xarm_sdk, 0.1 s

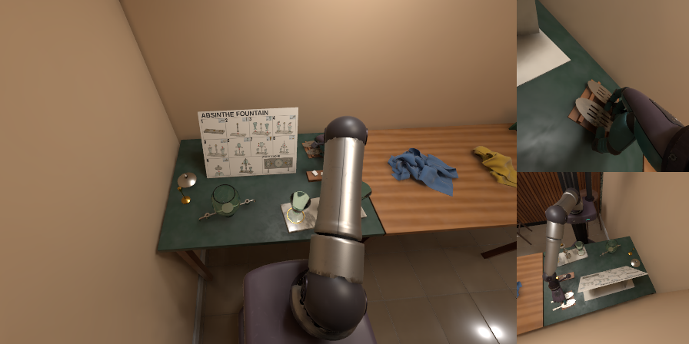R 723 -222 9, 4 -6 -100, 99 13 3, 21, tips 16 22 106, 17 72 107, 6 44 68, -10 40 60, -21 40 54. Base. Camera 18 147 796, 61 -5 -79, -8 -100 0
arm.set_servo_cartesian([723.1, -222.1, 8.6, 178.0, 4.0, 97.5])
arm.set_gripper_position(183)
arm.move_thumb(16.1, 21.9, 105.9)
arm.move_index(17.1, 71.5, 107.2)
arm.move_middle(6.4, 43.6, 67.8)
arm.move_ring(-9.5, 40.4, 60.1)
arm.move_little(-21.5, 40.2, 54.4)
base.move(0.0, 0.0, 0.0)

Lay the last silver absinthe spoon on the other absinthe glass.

arm.set_servo_cartesian([723.1, -222.2, 9.8, 178.0, 4.0, 97.5])
arm.set_gripper_position(49)
arm.move_thumb(16.7, 24.3, 105.3)
arm.move_index(17.8, 67.1, 106.0)
arm.move_middle(6.6, 43.7, 64.3)
arm.move_ring(-10.5, 41.4, 57.7)
arm.move_little(-21.5, 41.5, 52.1)
base.move(0.2, 0.1, 0.0)
